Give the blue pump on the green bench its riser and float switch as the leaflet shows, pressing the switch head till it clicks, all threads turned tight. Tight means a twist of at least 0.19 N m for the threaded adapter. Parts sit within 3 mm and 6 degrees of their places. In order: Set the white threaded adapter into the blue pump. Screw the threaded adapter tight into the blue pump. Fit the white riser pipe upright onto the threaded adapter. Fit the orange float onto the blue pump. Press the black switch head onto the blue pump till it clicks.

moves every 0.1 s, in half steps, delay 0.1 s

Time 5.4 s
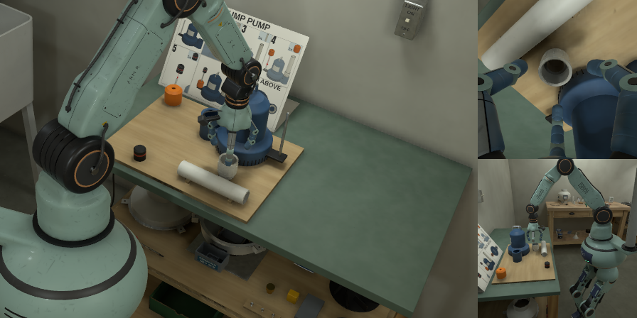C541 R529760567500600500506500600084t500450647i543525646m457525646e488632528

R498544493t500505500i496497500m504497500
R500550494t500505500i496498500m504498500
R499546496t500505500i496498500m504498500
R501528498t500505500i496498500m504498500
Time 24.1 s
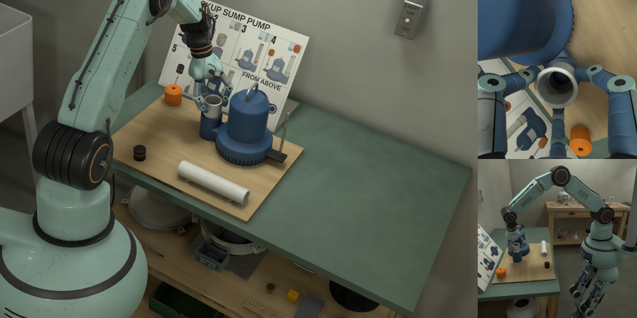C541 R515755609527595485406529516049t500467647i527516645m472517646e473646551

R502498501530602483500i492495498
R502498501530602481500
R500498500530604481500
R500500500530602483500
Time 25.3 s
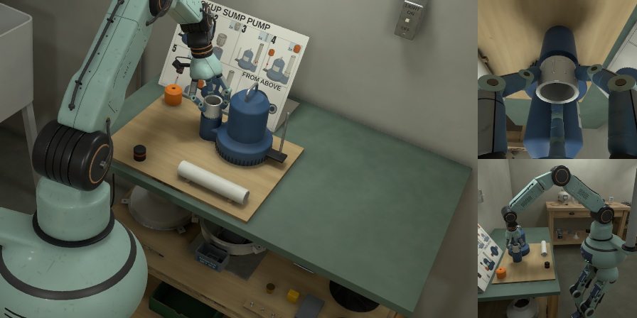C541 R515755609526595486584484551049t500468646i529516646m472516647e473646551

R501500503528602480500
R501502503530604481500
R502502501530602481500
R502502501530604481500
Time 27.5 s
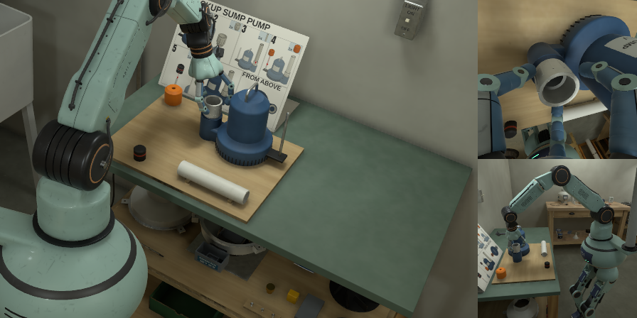C541 R515755609528595486561472426063t500461646i535519647m466519646e473646551

R500500500470398517500
R500500500470398517500
R500500500471400515500
R500500500471398515500
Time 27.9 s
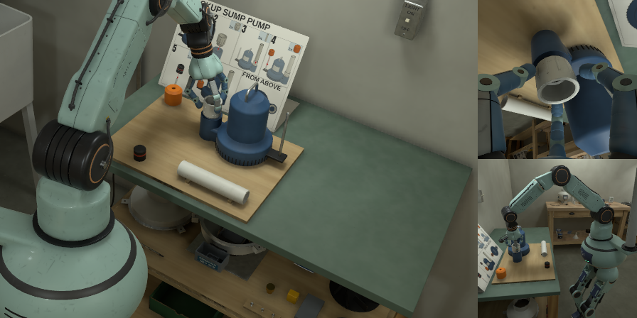C541 R515755609527595486596472495063t500461646i534520646m466519647e473646551

R500500500470398517500
R500500500471400515500
R500502500471398515500
R499500502471398515500
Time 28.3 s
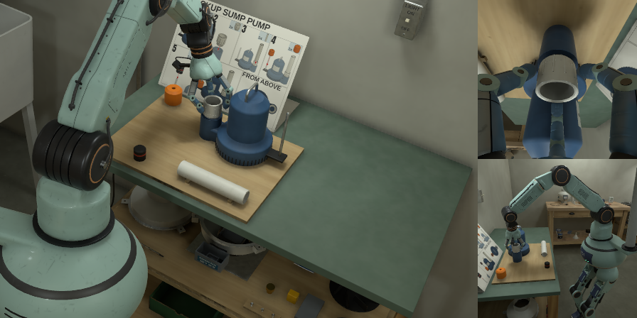C541 R515755609527595486573489568063t500461646i534520646m466519647e473645551

R500500500469398516500
R500500500469398516500
R500500500470398517500
R500500500470396517500
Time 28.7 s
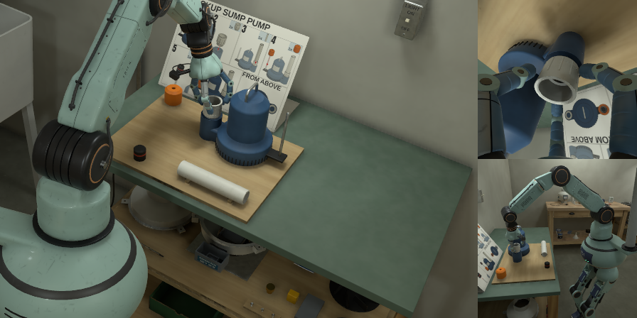C541 R515755609527595486505513599063t500461646i534520646m466519647e473646551

R500500500471398515500
R500500500471398515500
R500500500471398515500
R500500500469398516500
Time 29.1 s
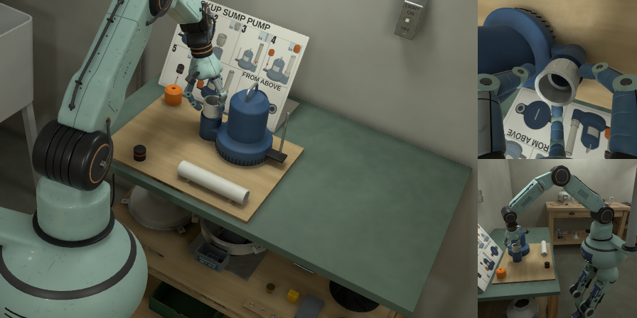C541 R515755609527595486435529570063t500461646i534520646m466519647e473646551

R500500500471398515500
R500500500471400515500
R500500500471398515500
R500500500470398517500
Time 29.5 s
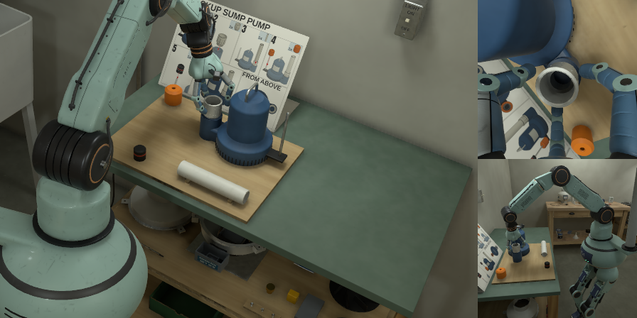C541 R515755609528595485404528498063t500461646i534520646m466519647e473646551

R500500500471400515500
R500500500471400515500
R498500499471400515500
R500502500476414515500
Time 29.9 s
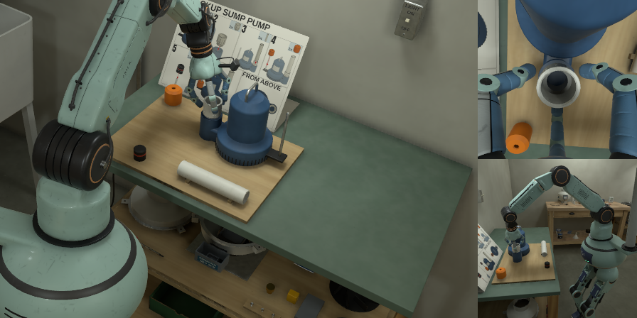C541 R515755609528595486432509427063t500461646i534520646m466519647e473646551

R500502500484440509500
R500502500490468505500
R500502500
R500502500500498500500
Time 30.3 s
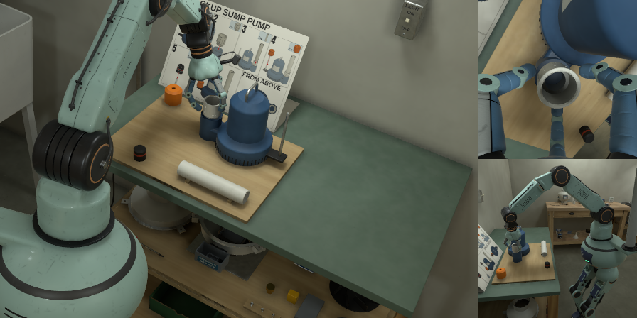C541 R515755609528595485464496407063t500461646i534520646m466519647e473646551

hold
hold
Rt500505500i496497500m505498500
hold
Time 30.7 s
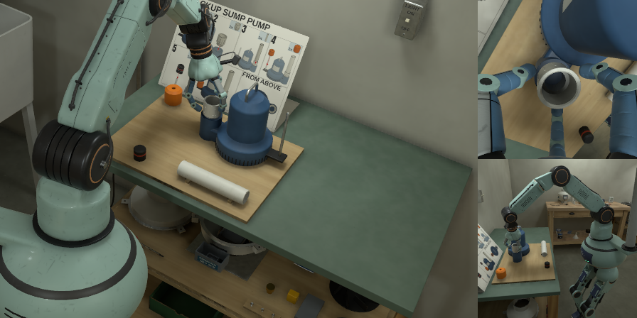C541 R515755609528595486464497407062t500461646i534520646m466519647e473646551

Rt500505500m504498500
Rt500505500i496498500m504497500
Rt500505500i496498500m500499500
Rt500501500i500500501m501500500
Rt500503499i496498499m506497498
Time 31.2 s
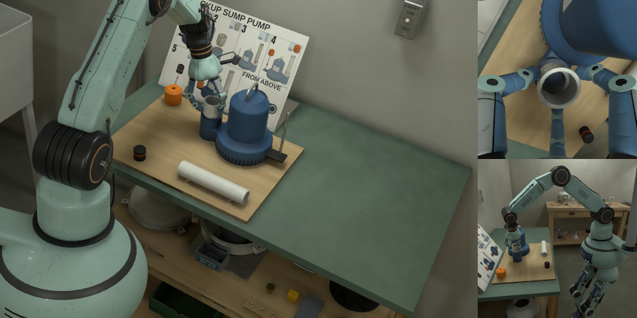C541 R515755609528595486464497407050t500468647i529517646m471517646e473646551

Rt500506498i492495497m510494497
Rt500509497i488493496m512492496
Ri489494496
R500500500505514498500
R500500500511542493500
R500498500519568490500
R500498500526588486500i490495497
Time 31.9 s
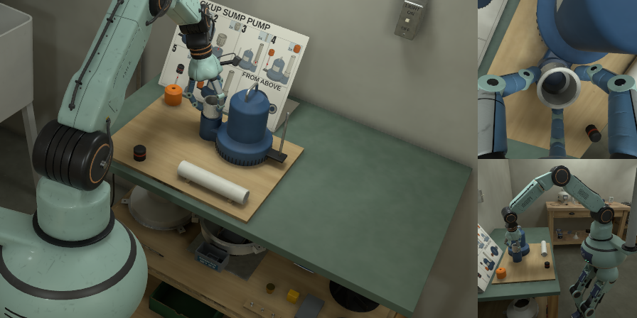C541 R515755609528595486451501413049t500468646i529516646m472517646e473646551

R502500501529598485500
R502500501530602483500
R500500500530602483500
R500500500530604483500i490496498m509491497
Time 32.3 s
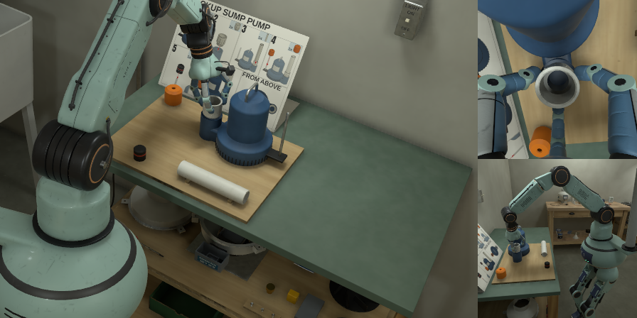C541 R515755609527595486408521467049t500468646i528515646m473518646e473646551

R500500500530604483500
R500498500530604481500
R500498500530604481500i491496498m507491497
R500498500530602483500
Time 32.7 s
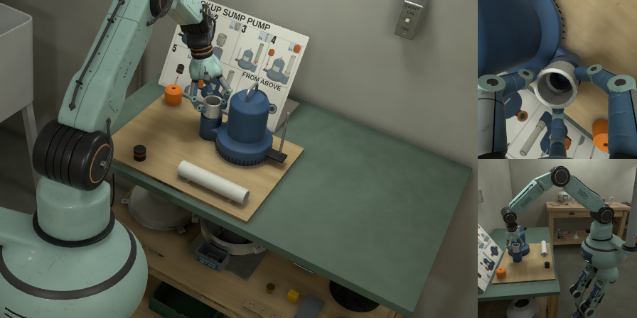C541 R515755609527595486416530545049t500467647i528516645m473517646e473646551

R500498500530604483500
R502500501528604480500
R502500501528604480500i492494498m509495497
R501502498530602483500
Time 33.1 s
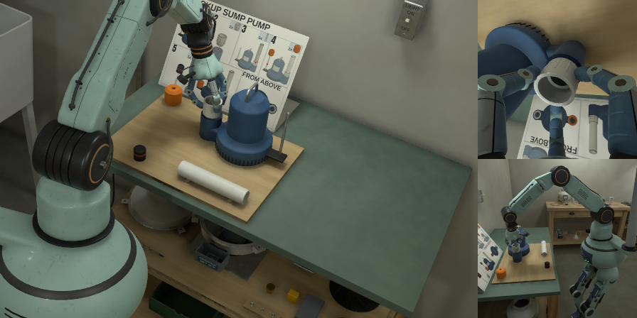C541 R515755609526595486477521595049t500467647i528517645m472514646e473646551

R501502498530602483500
R500502500530604481500
R500502500528604480500
R502502501530602483500
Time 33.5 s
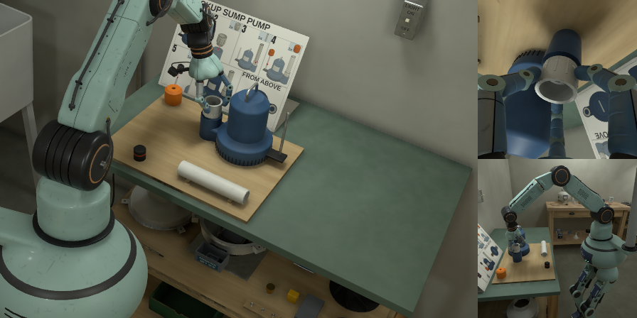C541 R515755609527595486552498586049t500468646i529516646m472516647e473646551

R502502501530602483500
R502500501530604481500
R501500503530604481500
R501500503530604481500
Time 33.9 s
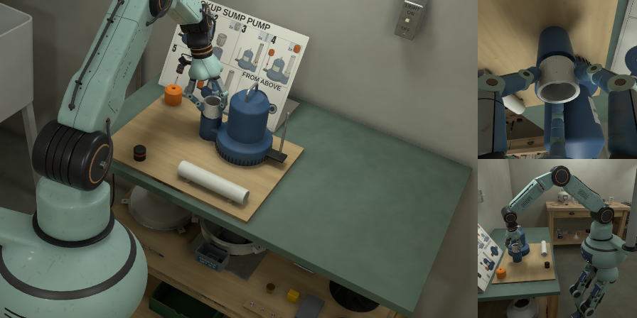C541 R514755609527595486594477524049t500468646i529516646m472517647e473646551

R502502501530602481500m509491496
R502504501530602481500
R502504501530602483500
R504504499530604483500
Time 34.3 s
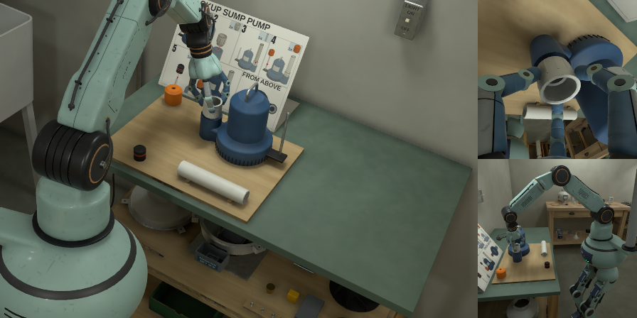C541 R514755609527595486573471438049t500469646i530516647m472516646e473646551

R504502499525594484500i488494496m508494497
R503502499523580485500
R502502501517556489500
R502500501506526494500
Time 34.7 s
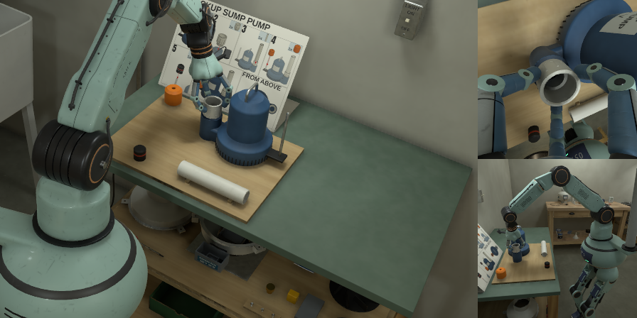C541 R514755609527595486521480404049t500468646i530515647m472514645e473646551

R502500501501506496500
hold
Ri488496496m509496499
Rt500504499i494498498m504498499
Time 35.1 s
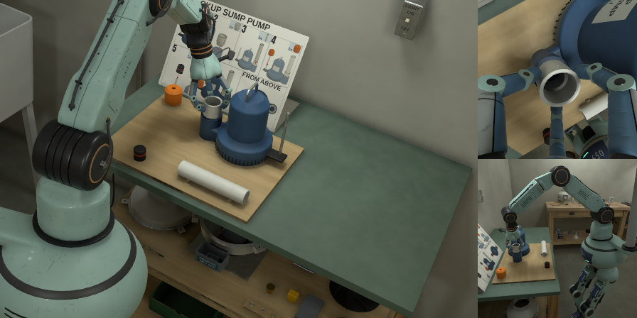C541 R514755609527595486510483402049t500468646i530515647m472515645e473646551

Rt500499500i500499500m501500500
R501500498498496499500t500498500i502501500m498501500
R501500498498492499500t500496500i504502500m497502500
R502502501492468504500t500495500i504503499m496503500
R500500500481432510500t500495500i503503500m496504501
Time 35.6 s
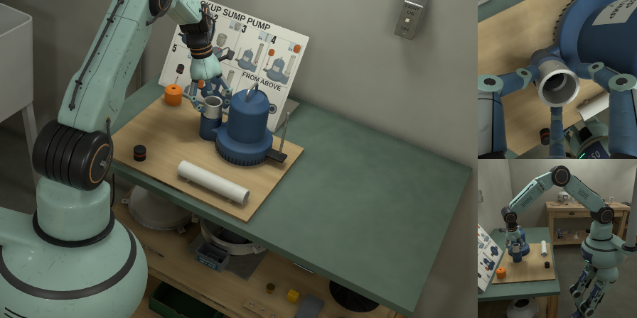C541 R515755609528595486521480404057t500464646i534517647m468517645e473646551

R500500500474408514500i501502500m498502501
R500500500471400515500m499501501
R500500500470398517500
R500500500470398517500i500501500
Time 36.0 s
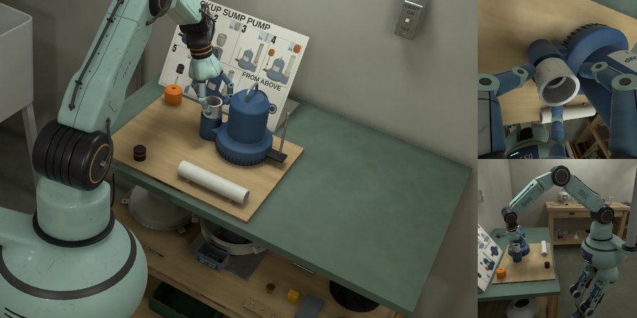C541 R515755609528595486575470441062t500461646i534519647m466519646e473646551

R500500500471400515500
R500500500471398515500m500501500
R500500500470398517500
R500500500470398517500
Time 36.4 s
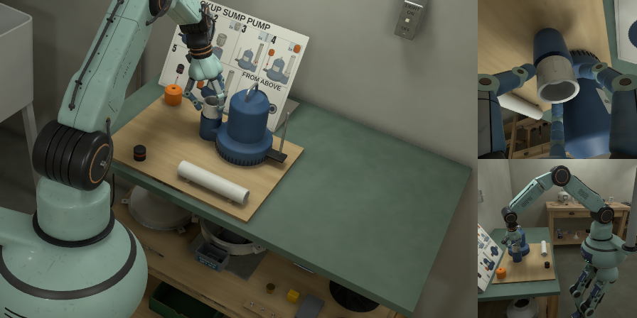C541 R515755609527595486596475515063t500461646i534520647m466520646e473646551

R500500500471398515500
R500500500471398515500
R500500500470398517500
R500500500470398517500
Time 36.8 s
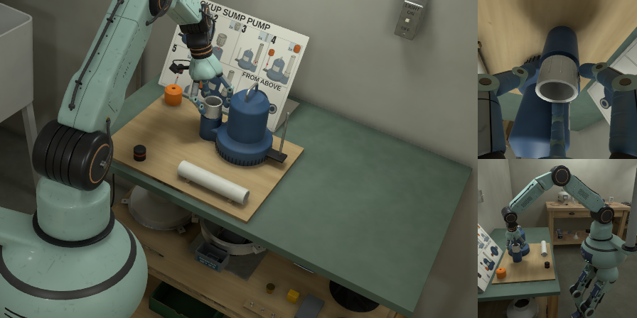C541 R515755609527595486559495581063t500461646i534520647m466520646e473646551

R500500500471398515500
R500500500471400515500
R499500502469398514500
R500500500469398514500
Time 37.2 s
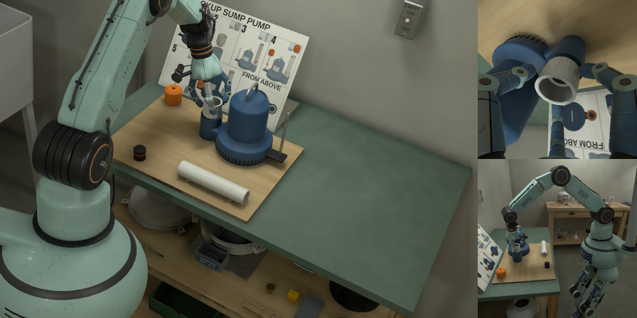C541 R515755609527595486486518597063t500461646i534520647m466520646e473646551

R500500500470398517500
R500500500470398517500
R500500500471398515500
R500500500471398515500
